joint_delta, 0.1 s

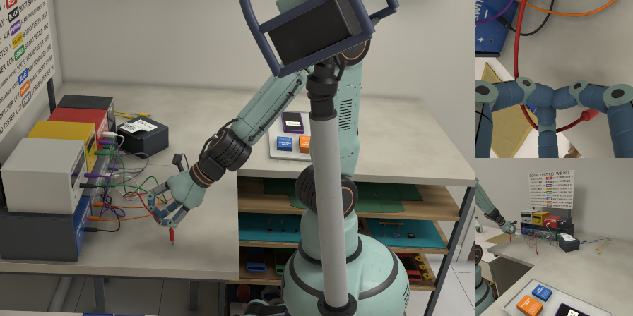R joints -44 -16 142 -74 23 -92, 327 213 924, 61 20 -77, -73 -23 -64, 0, tips 0 -7 131, 2 4 131, -9 -3 132. Torso joints 114. Base. Camera -117 1117 1683, 24 -83 -51, -95 -31 6

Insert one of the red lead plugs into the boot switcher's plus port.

R509511492558495435500t500506496i491493490m516497490
